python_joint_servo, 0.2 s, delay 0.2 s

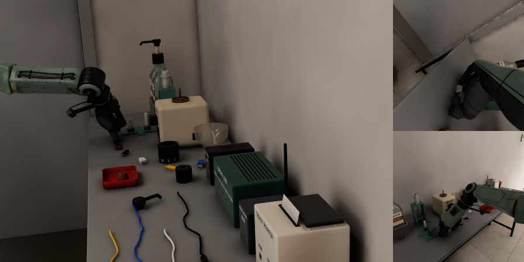R joints 36 -12 97 42 -82 -120, 416 -71 0, 35 -10 -93, 30 95 1, 22, tips 23 28 129, 23 85 130, 8 53 89, -14 49 79. Torso joints 735. Camera -233 -1767 528, 47 84 -27, 86 -50 -6
arm.servo_j([0.621, -0.202, 1.698, 0.737, -1.430, -2.093])
arm.gripper.move(0.022)
arm.move_thumb(0.023, 0.028, 0.129)
arm.move_index(0.023, 0.085, 0.130)
arm.move_middle(0.008, 0.053, 0.089)
arm.move_ring(-0.014, 0.049, 0.079)
torso.move(0.735)

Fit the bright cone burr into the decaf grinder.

arm.servo_j([0.617, -0.200, 1.697, 0.728, -1.432, -2.096])
arm.gripper.move(0.019)
arm.move_thumb(0.022, 0.031, 0.129)
arm.move_index(0.023, 0.082, 0.131)
